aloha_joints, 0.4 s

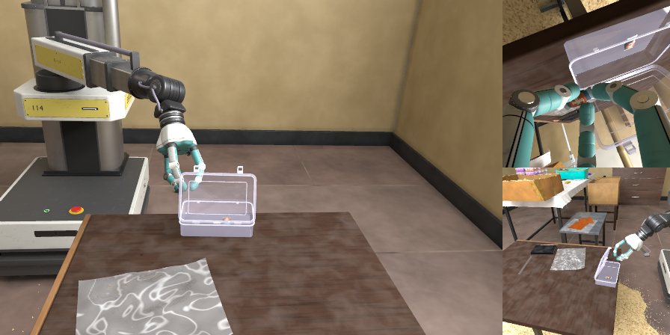R joints -41 77 81 -21 -52 3, 661 439 78, 65 19 -73, 48 65 59, 16, tips 0 -17 146, 14 8 145, -13 9 146. Torso joints 279. Camera 1548 472 529, -90 12 -41, 11 99 5
[-0.714, 0.077, 0.081, -0.363, -0.904, 0.045, 0.12, 0.000, -0.017, 0.146, 0.014, 0.008, 0.145, -0.013, 0.009, 0.146, 0.279]

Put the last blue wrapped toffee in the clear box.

[-0.800, 0.091, 0.095, -0.423, -0.976, -0.016, 0.01, 0.000, -0.011, 0.143, 0.008, 0.005, 0.143, -0.006, 0.003, 0.142, 0.279]
